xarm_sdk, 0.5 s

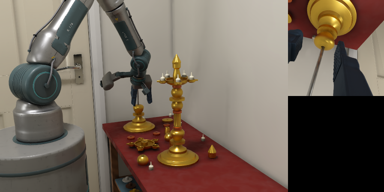R 487 330 144, 6 53 -85, -99 12 0, 59. Base. Camera -44 -1100 520, 36 90 -22, 92 -38 -3
arm.set_servo_cartesian([487.5, 330.4, 143.6, 179.9, 32.1, -97.1])
arm.set_gripper_position(561)
base.move(0.0, 0.0, 0.0)

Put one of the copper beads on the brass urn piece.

arm.set_servo_cartesian([574.5, 307.7, 109.4, 176.0, 19.2, -84.2])
arm.set_gripper_position(380)
base.move(0.1, -0.1, 0.0)
